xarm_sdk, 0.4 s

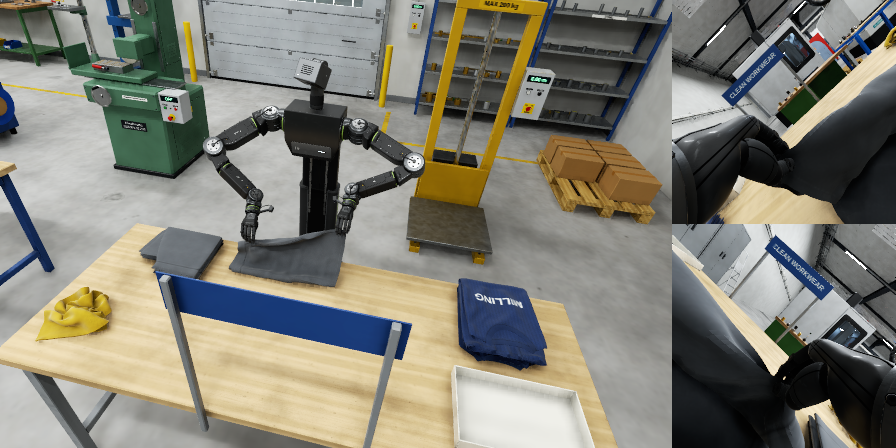R 549 -139 118, 48 11 -87, 85 19 49, 0, tips 15 37 102, 19 50 106, 4 49 105, -11 44 102, -23 46 92. L 458 219 175, 49 -3 -87, -87 6 -49, 0, tips 14 -38 102, 17 -50 105, 4 -48 105, -11 -43 102, -23 -45 92. Base. Camera 1745 409 1155, -80 -13 -58, -21 98 7
right.set_servo_cartesian([549.4, -139.2, 118.4, 150.8, -0.1, 102.3])
right.set_gripper_position(2)
right.move_thumb(14.8, 37.1, 102.0)
right.move_index(18.6, 50.2, 105.6)
right.move_middle(4.0, 49.5, 104.8)
right.move_ring(-10.7, 43.7, 102.0)
right.move_little(-23.2, 45.8, 91.9)
left.set_servo_cartesian([458.2, 218.5, 175.0, -150.6, 0.0, -93.7])
left.set_gripper_position(0)
left.move_thumb(13.8, -37.7, 101.9)
left.move_index(17.1, -49.6, 105.1)
left.move_middle(3.9, -48.1, 105.1)
left.move_ring(-10.6, -43.2, 102.4)
left.move_little(-23.2, -44.9, 92.2)
base.move(0.0, 0.0, 0.0)

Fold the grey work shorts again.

right.set_servo_cartesian([529.0, -138.9, 93.7, 150.0, -0.2, 104.1])
right.set_gripper_position(0)
right.move_thumb(14.8, 50.9, 95.9)
right.move_index(17.2, 37.8, 100.7)
right.move_middle(4.1, 44.2, 102.3)
right.move_ring(-10.7, 44.2, 102.0)
left.set_servo_cartesian([421.2, 218.0, 132.8, -150.1, 0.2, -95.1])
left.move_thumb(14.8, -51.3, 95.7)
left.move_index(16.6, -37.9, 100.8)
left.move_middle(4.1, -42.8, 102.7)
left.move_ring(-10.6, -43.1, 102.4)
base.move(-0.3, 0.0, 0.0)
